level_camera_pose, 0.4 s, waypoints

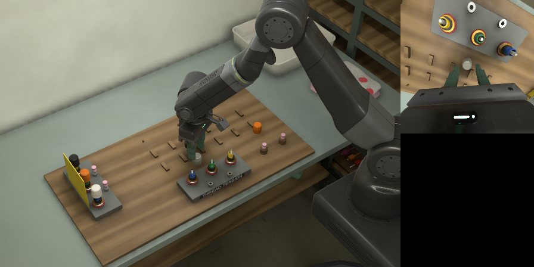R -15 1250 1199, 0 100 0, -49 0 -87, 39. Base. Camera 2091, 0 70 71, 100 0 0
R496812550500600500451500413039 B500500500

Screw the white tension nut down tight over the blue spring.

R497820550500600500451500413039
